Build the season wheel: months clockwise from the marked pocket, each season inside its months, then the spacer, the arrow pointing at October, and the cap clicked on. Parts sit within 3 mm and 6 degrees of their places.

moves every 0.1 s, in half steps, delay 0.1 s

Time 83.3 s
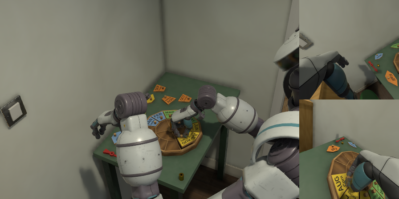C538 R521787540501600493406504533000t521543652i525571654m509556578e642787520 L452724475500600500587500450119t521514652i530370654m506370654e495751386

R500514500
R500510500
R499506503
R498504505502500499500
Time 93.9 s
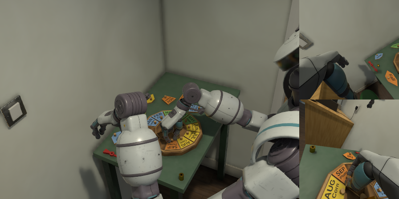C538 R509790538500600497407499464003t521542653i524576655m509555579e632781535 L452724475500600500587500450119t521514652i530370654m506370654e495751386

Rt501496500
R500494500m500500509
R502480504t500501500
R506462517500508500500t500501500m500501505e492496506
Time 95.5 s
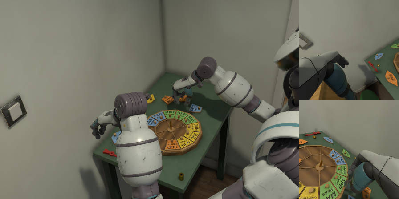C538 R526775591499600498410500543010t521537653i523580655m509554593e639778541 L452724475500600500587500450119t521514652i530370654m506370654e495751386

R532518606501548497500
R531524604504548498500
R532538600504548498500
R526546583504540498500
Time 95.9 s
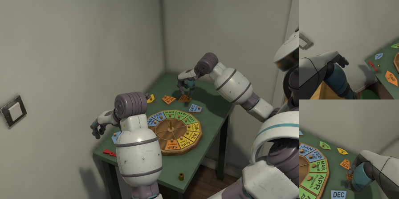C538 R533779613499600499430501572010t521537653i523580655m509554593e636778542 L452724475500600500587500450119t521514652i530370654m506370654e495751386

R517550554502526499500
R508544527504512498500
R502534510504504498500
R501520502
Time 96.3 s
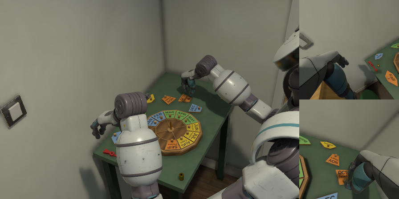C538 R538788626500600499446501584010t521537653i523580655m509554593e635779540 L452724475500600500587500450119t521514652i530370654m506370654e495751386

hold
hold
hold
hold
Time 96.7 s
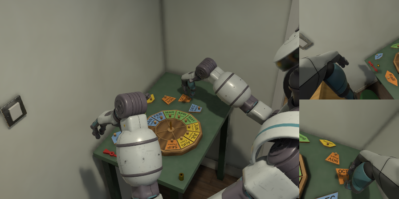C538 R538791626500600500447500585010t521537653i523580655m509554593e635779539 L452724475500600500587500450119t521514652i530370654m506370654e495751386

hold
R498512501
R496522502t500502500i500497500
R498526501t500505500i501494500
R498522501i501494500
R500516500t500505500i501494500
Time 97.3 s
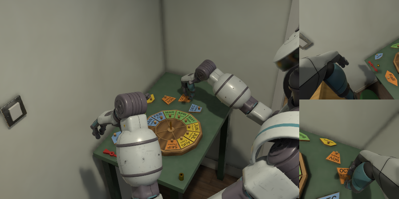C538 R537794626500600500447500584007t522539653i523577655m509554593e635780538 L452724475500600500587500450119t521514652i530370654m506370654e495751386

R500508500t500504500i501494500
Rt499500500i500498500
Rt500505498i500494498m500500499
Rt501510497i502490496m500499496
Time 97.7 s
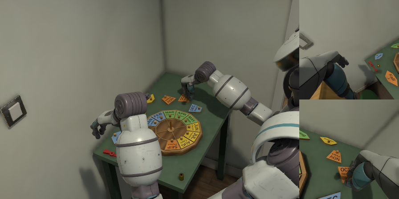C538 R537796627500600500447500585002t521541654i524573656m509554593e636780538 L452724475500600500587500450119t521514652i530370654m506370654e495751386

Rt502514496i503486495
R502500499i502487495m500500496
R500488500t502514496m500500496
R498470496497498499500i502487496m500500496
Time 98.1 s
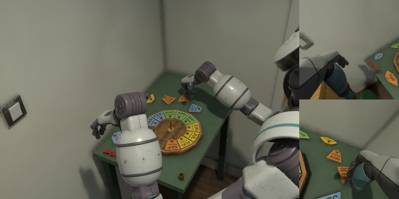C538 R538796626500600500447500585000t521543653i524571655m509554588e636780538 L452724475500600500587500450119t521514652i530370654m506370654e495751386

R493442485500488500500m500500496
R486424469501474502500
R476422447502462504500i502486495m500500496
R467432427500456504500
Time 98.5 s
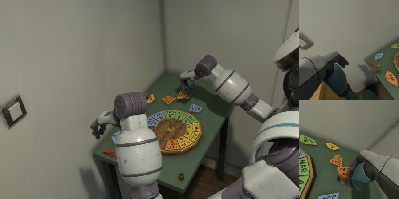C538 R536786623500600501439499579000t522543653i525571655m509554584e636778541 L452724475500600500587499450119t521514652i530370654m506370654e495751386

R459450413499454503500m500501497
R457462408499454503500
R454476402499452503500
R453484400498452505500m500501499e491502495
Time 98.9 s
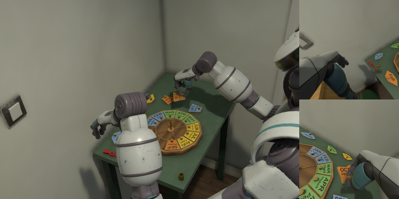C538 R527773604497600501415497552000t522543653i525571655m509555580e637777544 L452724475500600500587499450119t521514652i530370654m506370654e495751386

R453490400496452506500e485502491
R453494400495452504500e482502495
R453498400497452503500e479500498
R452504399497452503500e476502495
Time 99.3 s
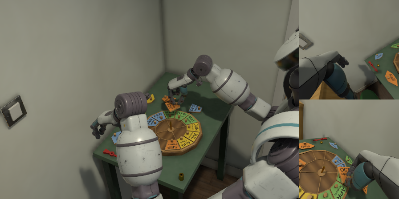C538 R517771583495600499402495520000t522543653i525571655m509556579e634777544 L452724475500600500587500450119t521514652i530370654m506370654e495751386

R451506399495454504500
R451510401495454504500
R451514401495452504500
R451518401495452504500e458500490
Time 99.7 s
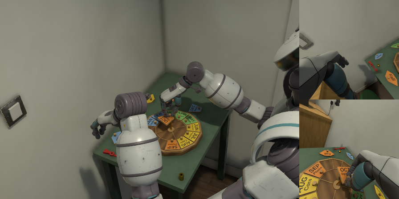C538 R507773562493600495401493487000t522543653i525571655m509556579e629777543 L452724475500600500587500450119t521514652i530370654m506370654e495751386

R454532407495454502500e458504484
R458544416496458502500e464504483
R471548441496470502500
R483542466496484502500
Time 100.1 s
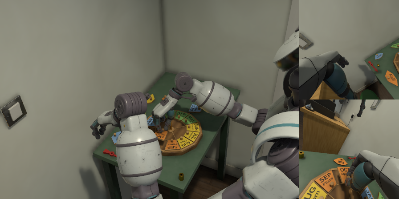C538 R498780543494599491410491457000t522543653i525571655m509556579e621777541 L452724475500600500587499450119t521514652i530370654m506370654e495751386

R493532485498494501500
R498522495
R500510500
R500504500
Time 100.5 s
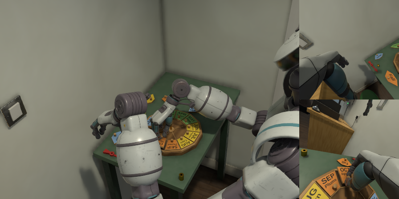C538 R496786540494599490412490453000t522543653i525571655m509556579e620778539 L452724475500600500587500450119t521514652i530370654m506370654e495751386

hold
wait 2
R503508501501502502500
R503514501503502501500
R503516501
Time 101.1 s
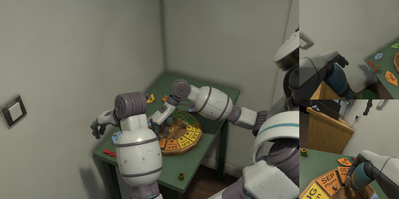C538 R496787540494599490412490453000t522543653i525571655m509556579e621778538 L452724475500600500587500450119t521514652i530370654m506370654e495751386

R500510500
R503506501500502500500
R502502505t503514496
R502500505504500498500
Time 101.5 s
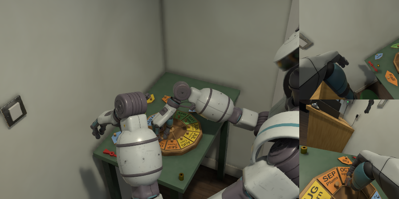C538 R497790540494599491412490454000t522543653i525571655m509556579e622779538 L452724475500600500587500450119t521514652i530370654m506370654e495751386

R501502502507500497500t502510497i501490497
R498502496511500495500t500504499i500497499
R498504495510500493500t499500500i500501500
Rt500499500
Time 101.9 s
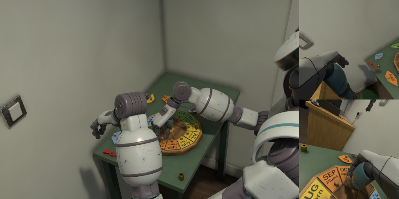C538 R497790541496600496411494454000t522543653i525572655m509556579e622778539 L452724475500600500587500450119t521514652i530370654m506370654e495751386

Rt500499500
Rt500499500i500500499
Rt501497500i500502500
Rt501493500i499507500m500499503
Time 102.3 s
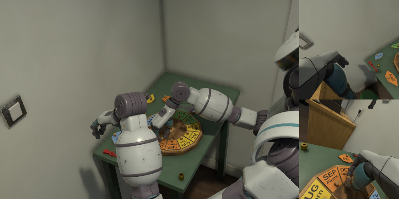C538 R497790541498600498411497454003t521541653i525573655m509556579e621778539 L452724475500600500587500450119t521514652i530370654m506370654e495751386

Rt500495500m500498505
Rt500498500m500499509
Ri499501500m500500507
R501494502m500501505
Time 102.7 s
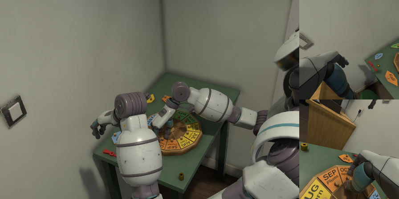C538 R497790541498600498411497454011t522536653i524580655m509554585e621778539 L452724475500600500587500450119t521514652i530370654m506370654e495751386

R500480504m500500503
R501464522500504500500m500500503
R502456549500510500500e489488520
R506458578500516500500m500500502e492484526
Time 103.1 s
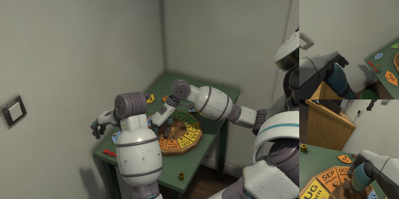C538 R497786542498600498411497455011t522536653i523580655m509554591e620777541 L452724475500600500587500450119t521514652i530370654m506370654e495751386

R508468597502520499500e499482531
R509478608501524497500e501480532
R507486609499526498500
R507490609502524499500
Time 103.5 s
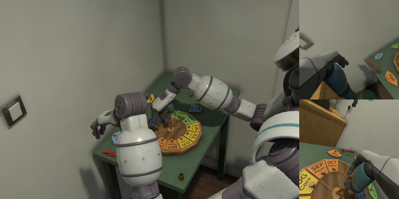C538 R499779561498600499405498468010t522536653i523580655m509554592e620773547 L452724475500600500587500450119t521514652i530370654m506370654e495751386

R509496608502524499500
R508498610502526499500
R508500610502526499500
R507502609502524499500e495482522
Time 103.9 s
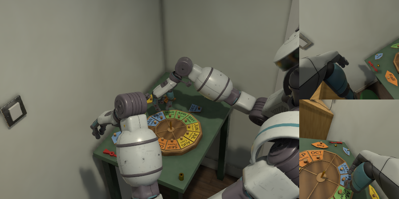C538 R501778585499600499401499486010t522536653i523580655m509554592e620769554 L452724475500600500587500450119t521514652i530370654m506370654e495751386

R507504609502524499500e492482521
R507508609502524499500e490482522
R507514609502524499500
R506522607502524499500
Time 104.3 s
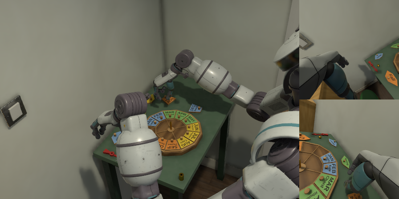C538 R502778605500600499400500501010t522536653i523580655m509554592e618765559 L452724475500600500587500450119t521514652i530370654m506370654e495751386

R506530602503524501500
R506538583503520501500
R505542555504512498500
R501536528504506498500
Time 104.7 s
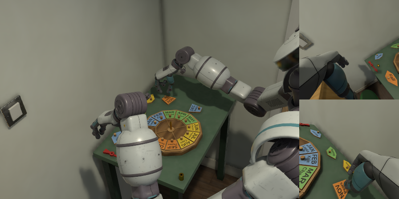C538 R504785629500600499402500520010t522536653i523580655m509554592e616761563 L452724475500600500587500450119t521514652i530370654m506370654e495751386

R500526509
R498516501
hold
R500502500
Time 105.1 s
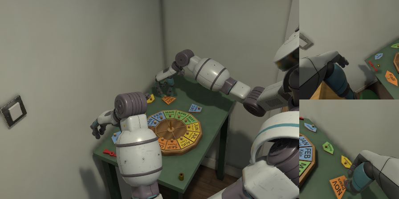C538 R504791633500600500403501522010t522536653i523580655m509554592e615761563 L452724475500600500587500450119t521514652i530370654m506370654e495751386

hold
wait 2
R501510502
R503522501t499502500i500497500
R503528501t500505500i501494500
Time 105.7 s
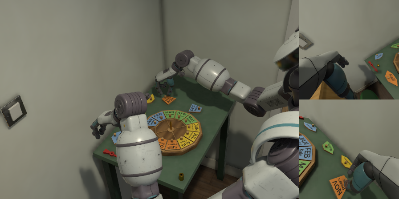C538 R504791633500600500403500522010t522536653i523580655m509554592e616761563 L452724475500600500587500450119t521514652i530370654m506370654e495751386

R500522500t500505500i501494500
R500514500t500505500i501494500
R500508500t500505500i501494500
Rt499500500i500498500
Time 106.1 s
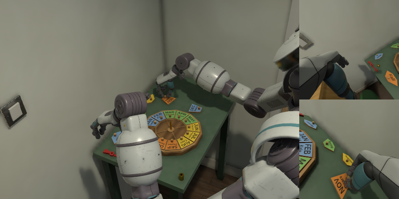C538 R504796633500600500402500522003t522541653i524574655m509554592e616762562 L452724475500600500587500450119t521514652i530370654m506370654e495751386

Rt501505498i501494498m500500499
Rt501510497i502489496m500500496
Rt501514496i502486495
R500498500t501510497i501490496m500500496
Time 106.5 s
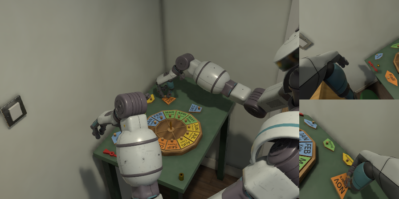C538 R505796633500600500403500522001t522542653i524572655m509554591e616762562 L452724475500600500587500450119t521514652i530370654m506370654e495751386

R499486498t501505498i501494498m500500496
R499470492498506501500m500500496
R494452472498520501500m500500496
R492446449497536499500m500500496e496526467
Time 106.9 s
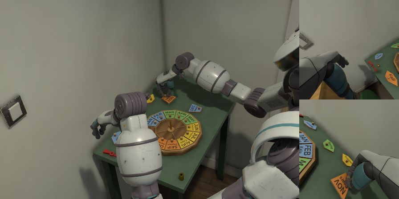C538 R504793633500600500403500524000t521542653i524572655m509554585e616762562 L452724475500600500587500450119t521514652i530370654m506370654e495751386

R486452430499546498500t502507499m500500496e488536448
R485466421499554498500t502508498i501493498
R483478418497556499500t502509498i501491497m500501498
R484484415497558499500t502510497i502489496m500501498
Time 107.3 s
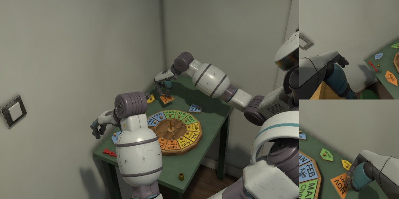C538 R502784619500600498415501553000t521542653i524572655m509554581e614769552 L452724475500600500587500450119t521514652i530370654m506370654e495751386

R484490415497558499500t502512497i502488496
R483492413499556498500t502513496i502487496
R483494413499556498500e466516447
R482498412499556498500e476504476
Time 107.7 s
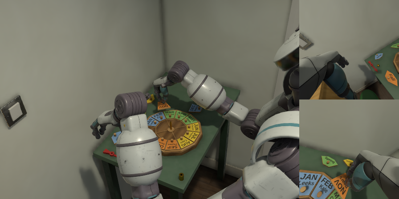C538 R499781602499600497444502583000t521543653i525571655m509555579e607776536 L452724475500600500587499450119t521514652i530370654m506370654e495751386

R484500415497558499500t503513496e477496493
R484502415497558499500e467494491
R483502413497556499500e452498467
R483502413497556499500e438502440
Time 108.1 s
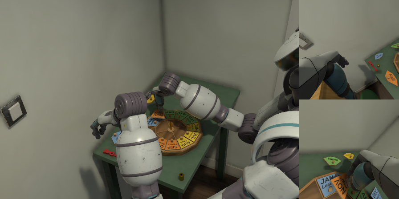C538 R495781584496600497482503598000t521543653i524571655m509555579e602776532 L452724475500600500587499450119t521514652i530370654m506370654e495751386

R483502418497552499500e433502423
R484504424499550498500e429502396
R484506426499548498500e424500363
R486510425497546499500e421492343
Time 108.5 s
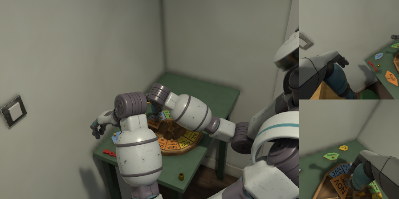C538 R492781567494600497521504598000t521543653i524571655m509555579e589777516 L452724475500600500587500450119t521514652i530370654m506370654e495751386

R486514425499542498500e431484351
R488516433501532497500e455482389
R490520448501520497500e478488431
R494520472e495496469
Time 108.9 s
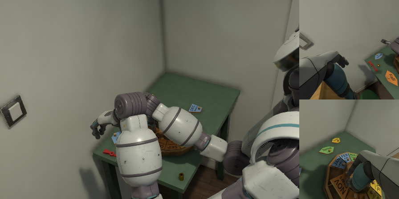C538 R489784552493600498548505587000t521543653i524571655m509555579e576775487 L452724475500600500587499450119t521514652i530370654m506370654e495751386

R497518488e501502493
R499508498500502500500e503502501
hold
R499498498500500500500
